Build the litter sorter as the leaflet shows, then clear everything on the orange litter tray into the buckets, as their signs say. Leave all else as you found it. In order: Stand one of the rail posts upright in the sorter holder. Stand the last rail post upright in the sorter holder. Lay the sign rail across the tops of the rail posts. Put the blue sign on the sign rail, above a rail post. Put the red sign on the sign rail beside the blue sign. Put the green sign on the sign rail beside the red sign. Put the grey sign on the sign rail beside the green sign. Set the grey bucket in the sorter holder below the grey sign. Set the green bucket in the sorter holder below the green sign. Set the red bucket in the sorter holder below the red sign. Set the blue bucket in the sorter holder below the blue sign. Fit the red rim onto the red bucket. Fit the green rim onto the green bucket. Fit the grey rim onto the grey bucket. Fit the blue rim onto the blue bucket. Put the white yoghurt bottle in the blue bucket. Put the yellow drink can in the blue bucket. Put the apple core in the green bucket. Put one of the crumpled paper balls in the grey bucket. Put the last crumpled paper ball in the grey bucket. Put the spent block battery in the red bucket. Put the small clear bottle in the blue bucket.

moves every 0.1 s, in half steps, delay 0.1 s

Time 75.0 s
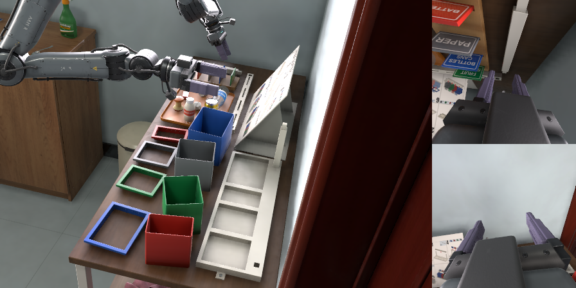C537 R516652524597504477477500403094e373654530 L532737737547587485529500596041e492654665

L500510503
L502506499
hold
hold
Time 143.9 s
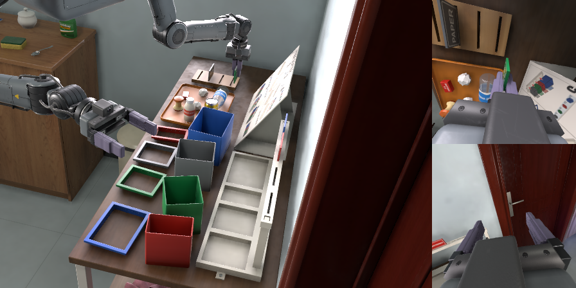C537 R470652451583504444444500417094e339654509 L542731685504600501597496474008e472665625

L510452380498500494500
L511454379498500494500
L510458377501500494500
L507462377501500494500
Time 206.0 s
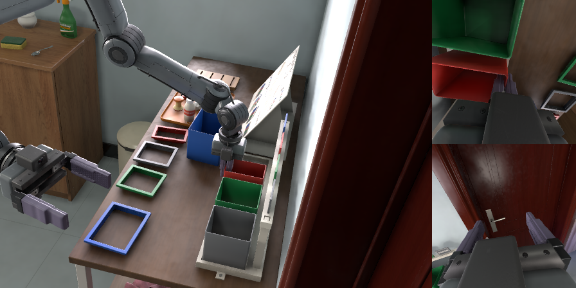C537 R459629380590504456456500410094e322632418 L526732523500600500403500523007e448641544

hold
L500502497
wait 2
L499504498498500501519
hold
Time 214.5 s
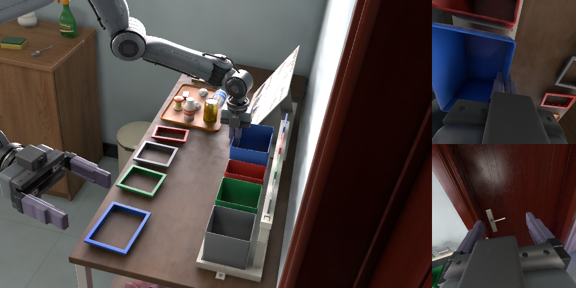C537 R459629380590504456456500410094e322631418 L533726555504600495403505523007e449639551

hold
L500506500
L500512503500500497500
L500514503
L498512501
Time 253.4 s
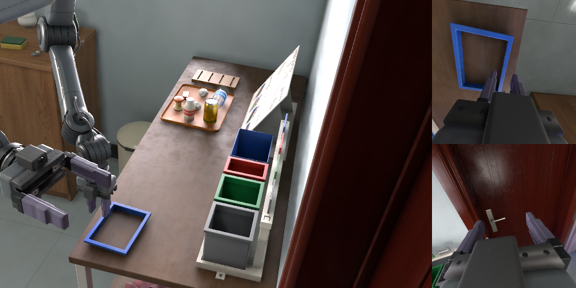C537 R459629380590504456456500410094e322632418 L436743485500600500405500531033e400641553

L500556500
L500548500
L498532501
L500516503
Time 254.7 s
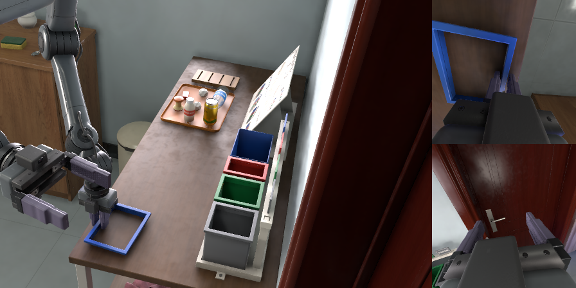C537 R459629380590504456456500410094e322632418 L436755485500600501405499531012e403642546

hold
L500498500
L500486500
L500472500
L500466500e484494516
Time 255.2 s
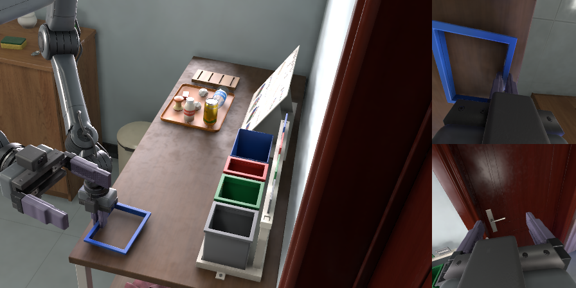C537 R459629380590504456456500410094e322632418 L436754485499600501405499531010e403642546

L502468499e487494513
L500480497
hold
hold
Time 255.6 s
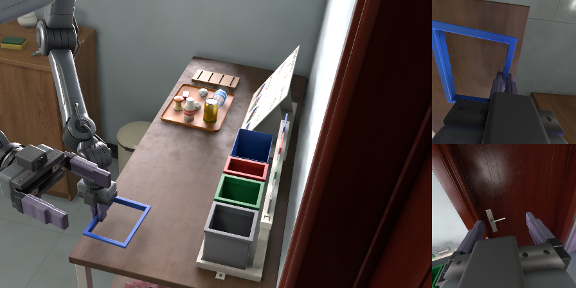C537 R459629380590504456456500410094e322631418 L436747485499600501405499531010e400641549

L501486502
L507468505499500498500
L526448515
L546432527
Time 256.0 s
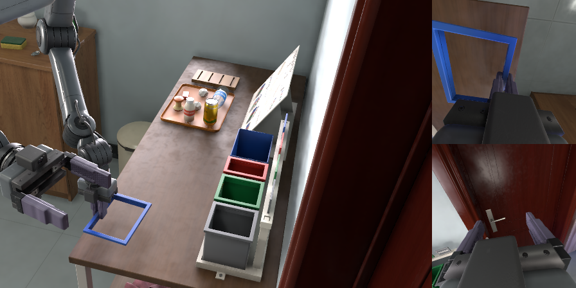C537 R459629380590504456456500410094e322631418 L437744485500600501405500531010e400641552

L573432541499498498500
L592440554499496498500
L601448565499496498500
L600454570499496498500
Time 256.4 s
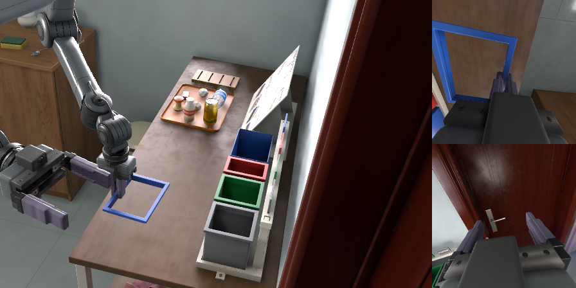C537 R459629380590504456456500410094e322631418 L451730494501600500405501530010e398639558

L594458578499498498500
L589460585499498498500
L584462592499496498500
L582464596500496497500
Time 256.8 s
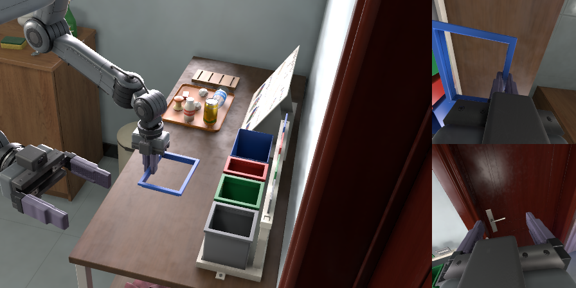C537 R459629380590504456456500410094e322631418 L472720511501600498404502528010e393639550

L587474592500496497500
L596482587
L605490576499498498500
L613496570500496497500
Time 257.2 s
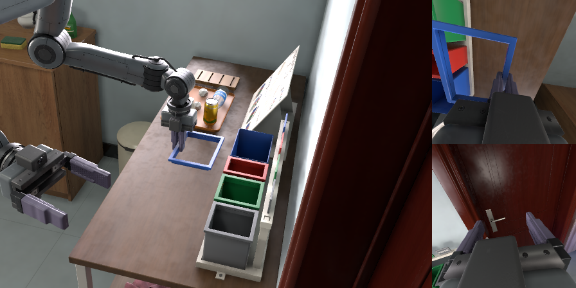C537 R459629380590504456456500410094e322631418 L491714531502600497403503526010e402643536

L616502565500496497500
L615508560e612500516
L609510553499498498500e609492521
L597510544500498497500
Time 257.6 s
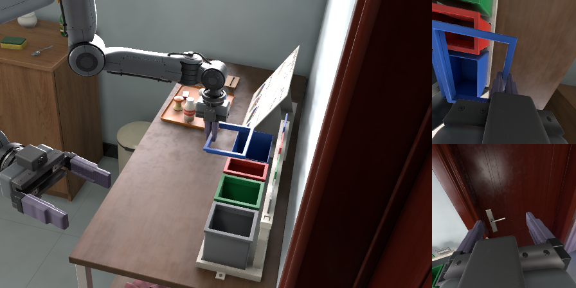C537 R459629380590504456456500410094e322631418 L516715546503600496403504524010e427645536

L573510538500498497500
L548512523
L523514509
L507512502
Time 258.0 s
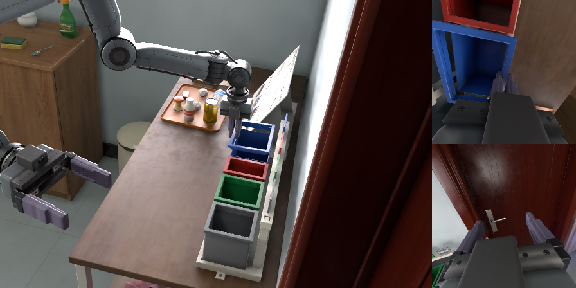C537 R459629380590504456456500410094e322631418 L533717553504600495403505523010e445642542

L500508500
L500504500
hold
hold
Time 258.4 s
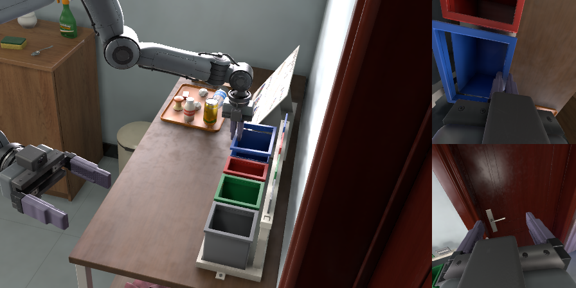C537 R459629380590504456456500410094e322631418 L534719554504600496403505523010e446641543

L500506500500500497500
L500512500
L500514500
L501512502
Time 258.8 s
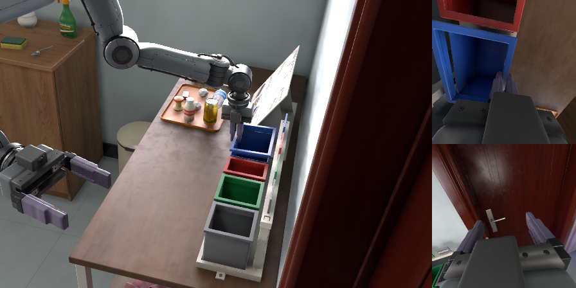C537 R459629380590504456456500410094e322631418 L534721554505600496403506523010e446641543

L498506507
L494504508
L495504507501500502500
L498506501504500505500
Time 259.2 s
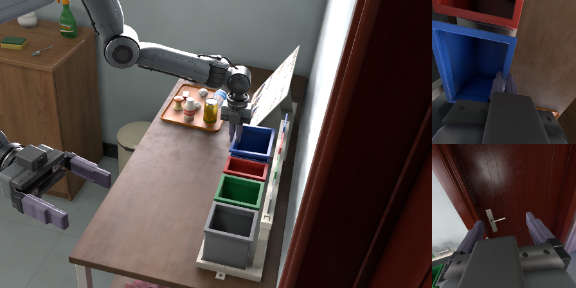C537 R459629380590504456456500410094e322631418 L533723555505600496403506523010e446641544

L500506503508500506500
L500506500507498505500
L502510499503498503500
L503512497501500502500
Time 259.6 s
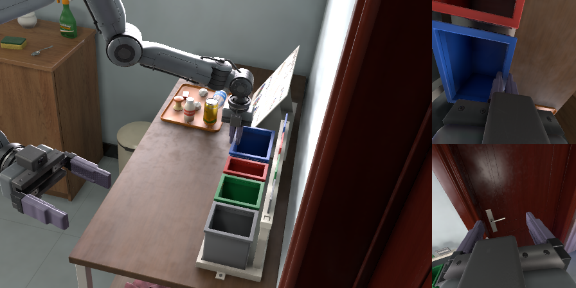C537 R459629380590504456456500410094e322631418 L533724555502600500403501523010e447641545

L503506497
hold
hold
L497506500500500500520
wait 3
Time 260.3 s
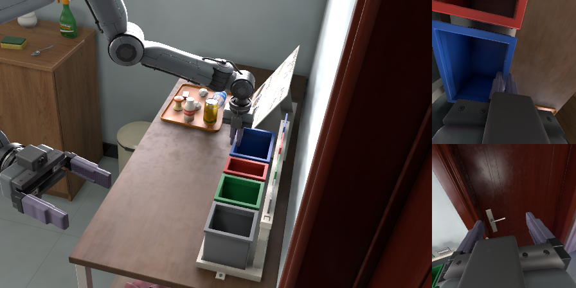C537 R459629380590504456456500410094e322631418 L534725555501600500403501523010e449640546

hold
hold
hold
L502498499
L502492499
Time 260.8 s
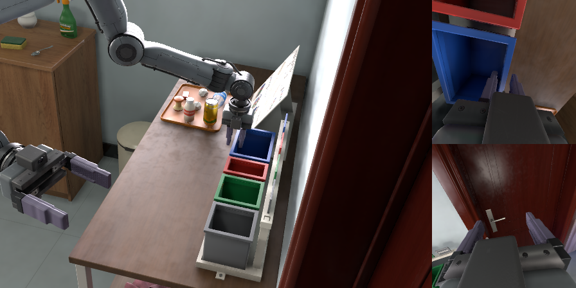C537 R459629380590504456456500410094e322631418 L534726555501600500403501523030e449640546

L500480500
L498470501
L499464498
L495464507
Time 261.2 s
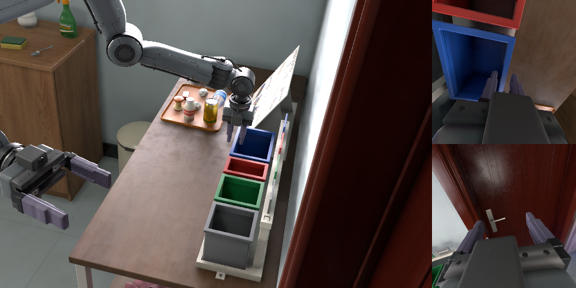C537 R459629380590504456456500410094e322631418 L534723555501600500403501523030e447641545

L488474526500496500500
L473486549500492500500
L458490571500490500500
L449490589500486500500
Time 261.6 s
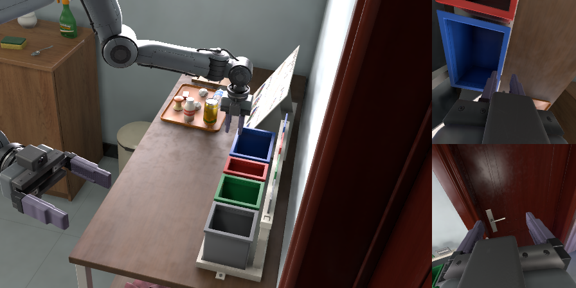C537 R459629380590504456456500410094e322631418 L531716560502600500402501520030e443642545

L445490603500482503500
L440494607500480503538
L440500607500478500500
L439508605500478500500
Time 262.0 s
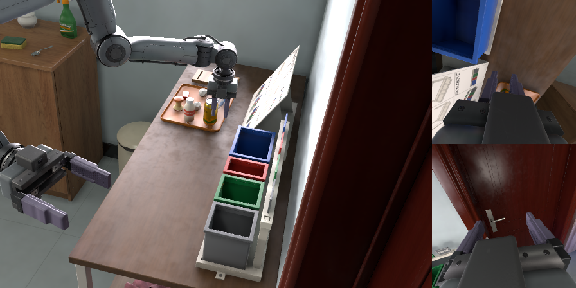C537 R459629380590504456456500410094e322631418 L519714582501600500400501507030e437643547

L440510607501476502500
L445512609501476502500e499494530
L449514610500478500500
L452516602500480500500
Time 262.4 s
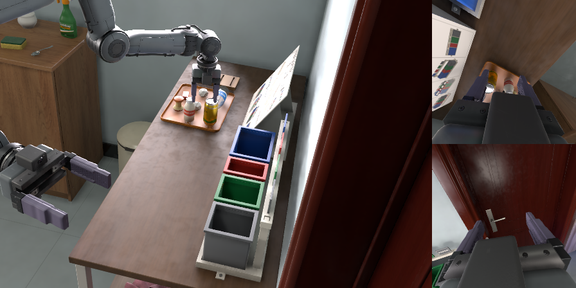C537 R459629380590504456456500410094e322631418 L505716606500600500401500489068e435642553

L457514593501482502500
L466514572501486502500
L479516546502492499500
L489516525502496499500
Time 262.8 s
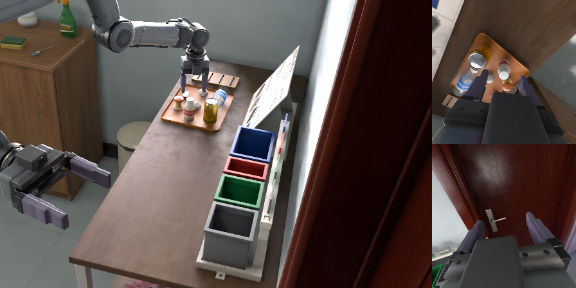C537 R459629380590504456456500410094e322631418 L496719626500600500403500476068e437639563

L495512509
L500508503
L500506500
L500504500
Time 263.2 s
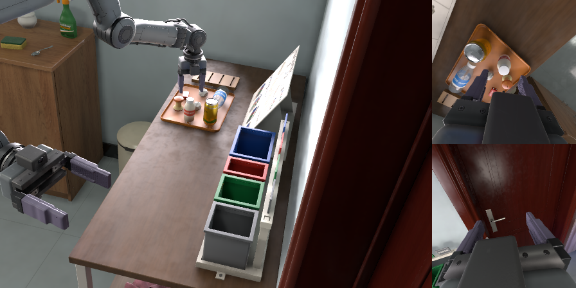C537 R459629380590504456456500410094e322631418 L494722629500600500403500474068e437638566

hold
hold
hold
L500510500
L497524500
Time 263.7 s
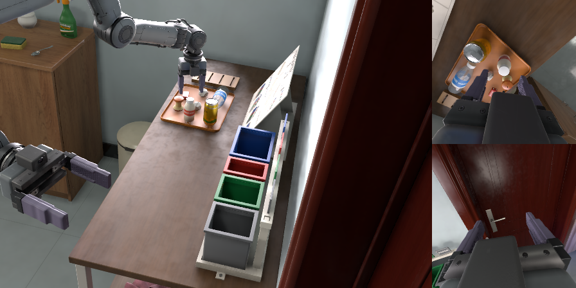C537 R459629380590504456456500410094e322631418 L494723629500600500403501474068e437638566

L498538501
L498548501
L500558500
L500560500500500500500
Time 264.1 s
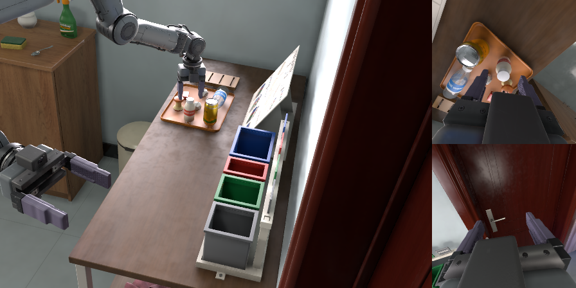C537 R459629380590504456456500410094e322631418 L494731629500600500403500474068e440636570

L501546502
L501528502
L500514500
hold
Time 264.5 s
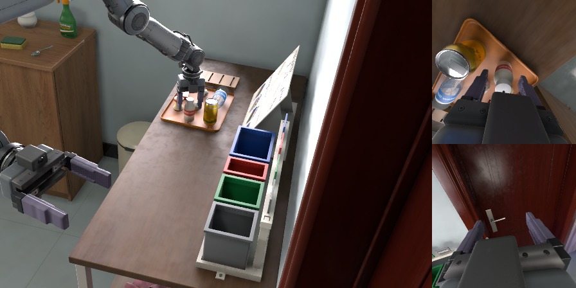C537 R459629380590504456456500410094e322631418 L494740629500600500403500474068e447630576

L500500500
L498500501500500500494
hold
hold
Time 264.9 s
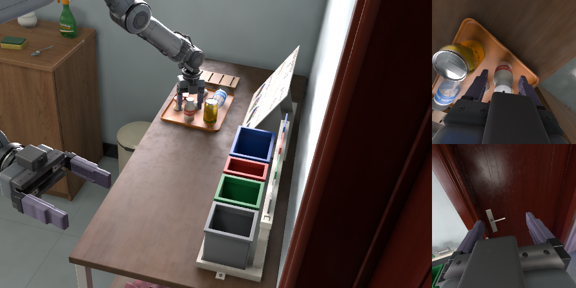C537 R459629380590504456456500410094e322631418 L494741629500600500403500474068e447630577

hold
hold
L500498500500500500494
hold
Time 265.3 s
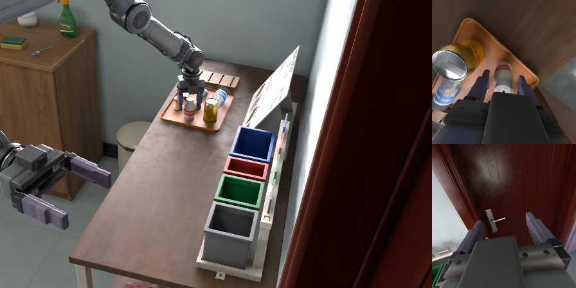C537 R459629380590504456456500410094e322631418 L494741629500600500403500474062e447630577

L500500500500500500494
hold
L502500499500500500494
hold
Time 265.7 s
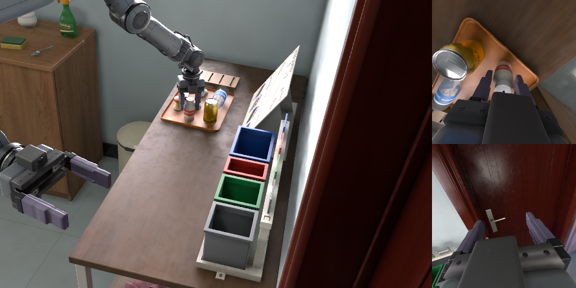C537 R459629380590504456456500410094e322631418 L494741630500600500403500474050e447630576

L500500500500500500494
hold
L500500500500500500494
hold
hold
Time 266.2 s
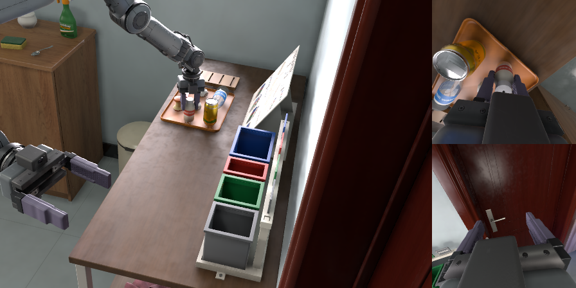C537 R459629380590504456456500410094e322631418 L494741629500600500403500474041e447630576

hold
L500494500
L500486500
L499474498
L500466500
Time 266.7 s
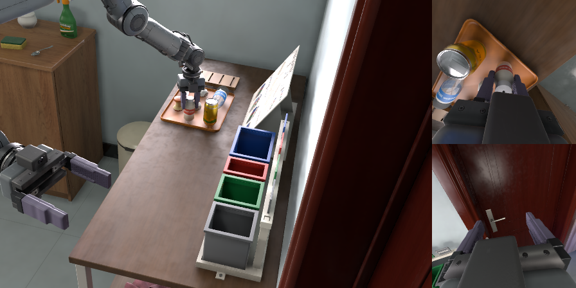C537 R459629380590504456456500410094e322631418 L494739629500600500403500474041e446631575

L498472501e482516478
L498480501
hold
L500498500
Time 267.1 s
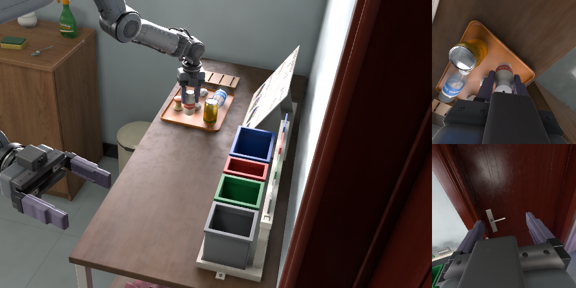C537 R459629380590504456456500410094e322631418 L494733629500600500403500474041e441635571

hold
hold
L502486499
L502470493500498500500
L507452474500490500500
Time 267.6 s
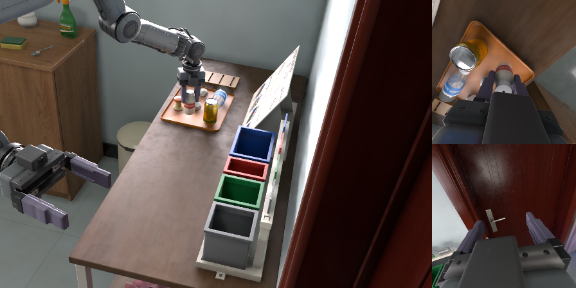C537 R459629380590504456456500410094e322631418 L494732629500600500403500474041e440636570

L512438451500482500500
L520436424498472501500
L529440403498464501500
L541448393498460501500
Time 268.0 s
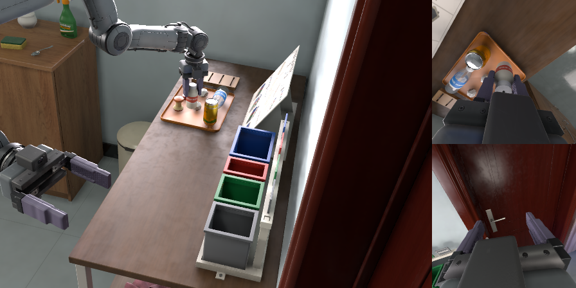C537 R459629380590504456456500410094e322631418 L497719619500600501408501461041e435641557

L548452392498456501500
L558454397500454500500
L565458399500452500500
L570464403500454500500
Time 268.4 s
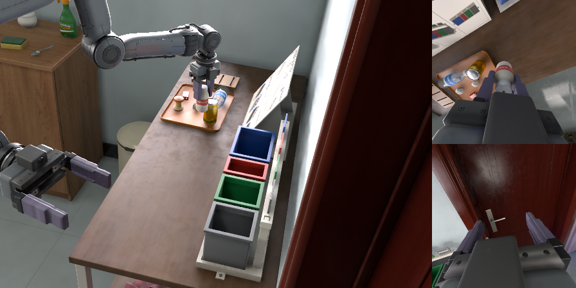C537 R459629380590504456456500410094e322631418 L507708596500600501425501434041e433644544

L574470405500456500500
L578478406498458501500
L581486407497462500500
L580494408499466498500
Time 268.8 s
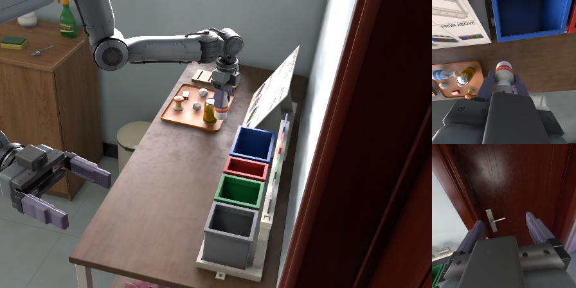C537 R459629380590504456456500410094e322631418 L523702575499600501452500412041e439643543

L575502415500470500500
L560506432500478500500
L544510453500484500500
L522520474
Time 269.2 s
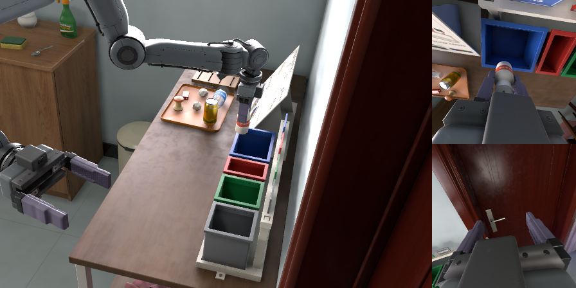C537 R459629380590504456456500410094e322631418 L538701558499600500472500404041e451640540

L507534489499498498500
L494558499
L488578502
L493590501502500499500
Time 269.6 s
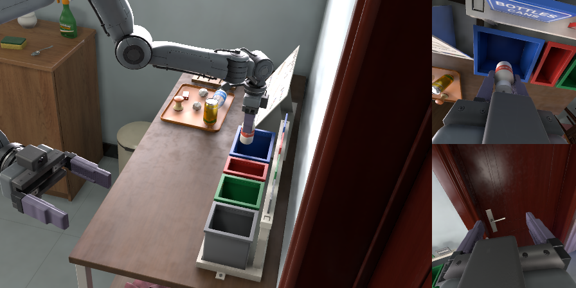C537 R459629380590504456456500410094e322631418 L542710553499600500477500403041e455638537

L498596501
L501592502
L501584502
L500560500
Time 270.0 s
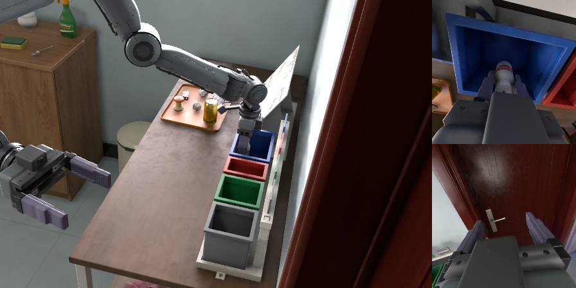C537 R459629380590504456456500410094e322631418 L541730553499600500477500403041e462635537

L500536500
L498518501
hold
hold
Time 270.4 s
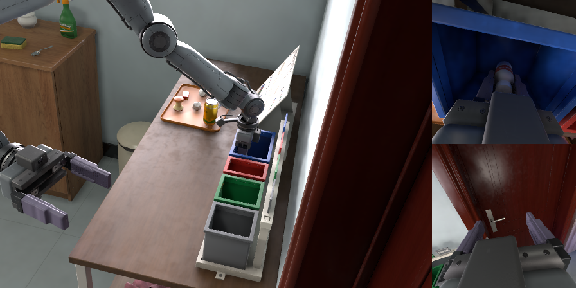C537 R459629380590504456456500410094e322631418 L541740553500600501477500403041e471630540

L499502498500500500510
L499502498500500500509
hold
hold
hold
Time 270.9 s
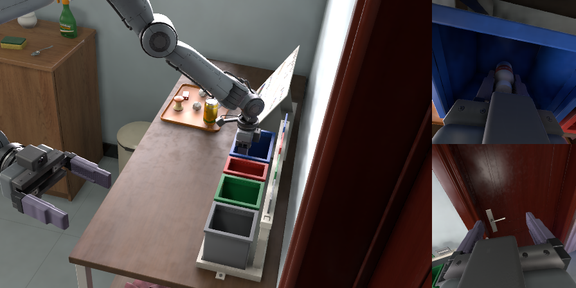C537 R459629380590504456456500410094e322631418 L541740553500600500477500403047e471630540

hold
L501498502
L500488500
L498472501e473518483
L498448501e456528479
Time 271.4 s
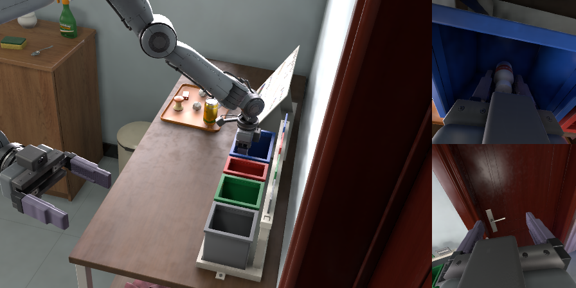C537 R459629380590504456456500410094e322631418 L541739553500600500477500403050e469631539

L500426500
L499422498
L499430498
L497448503
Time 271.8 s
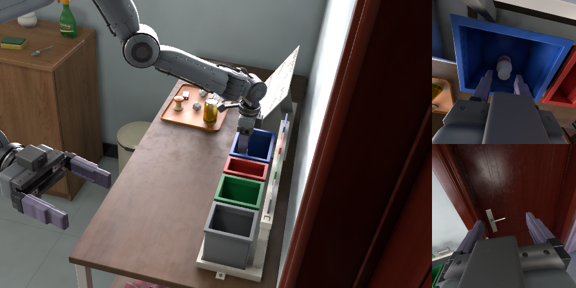C537 R459629380590504456456500410094e322631418 L541725553500600500477500403050e459637535

L489466512
L472472529
L454472548
L437468565
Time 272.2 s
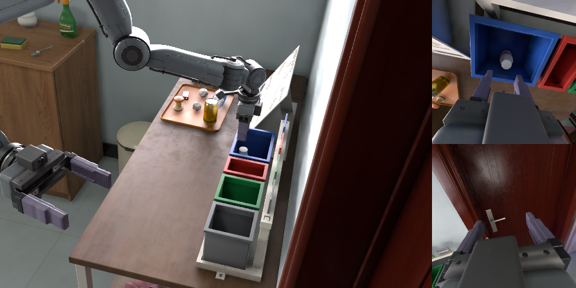C537 R459629380590504456456500410094e322631418 L538715556500600500477500403050e452639537

L428464576500500500529
L422460581500502500500
L420458582
L420460582
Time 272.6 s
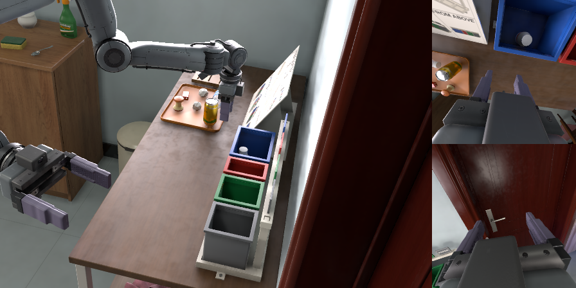C537 R459629380590504456456500410094e322631418 L522707572501600500476500403050e438643540

L420464579
L419464581
L420466579
L428470570
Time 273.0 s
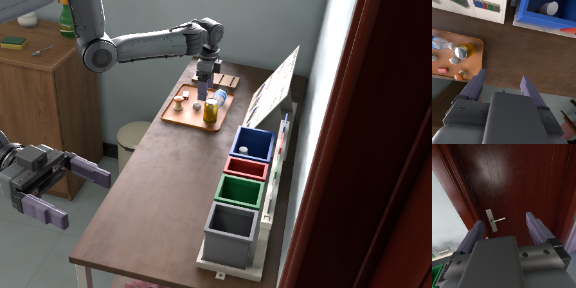C537 R459629380590504456456500410094e322631418 L504698590501600500476500403079e428645541

L439474558500502503500
L458482540
L476490528
L489496512
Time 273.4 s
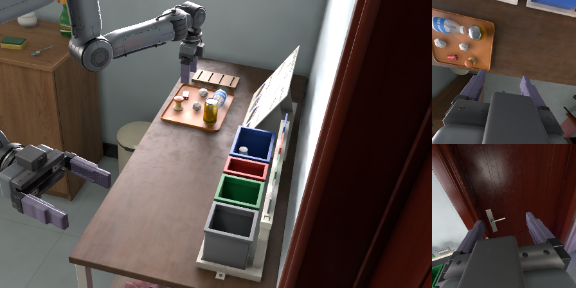C537 R459629380590504456456500410094e322631418 L491692603500600500475500403079e425645541

hold
L500500500
hold
B500501500
B503509500
